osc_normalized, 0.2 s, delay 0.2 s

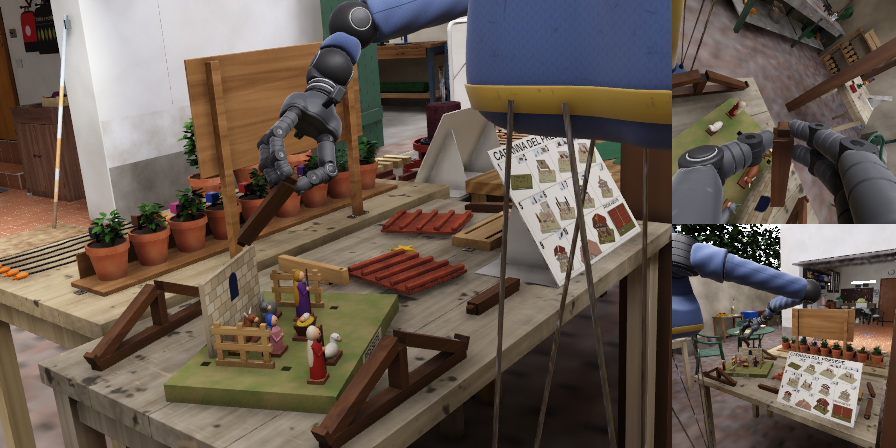R 589 79 311, -36 74 -56, 40 67 62, 15, tips 0 -22 176, 15 13 177, -15 18 177. Base. Camera -355 817 554, 73 -64 -26, -67 -73 -9

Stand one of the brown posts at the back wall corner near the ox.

[0.101, 0.226, 0.099, -0.019, 0.292, -0.131, 1.00, 0.000, 0.000, 0.000, 0.000, 0.000, 0.000, 0.000, 0.000, 0.000, 0.000, 0.000, 0.000]
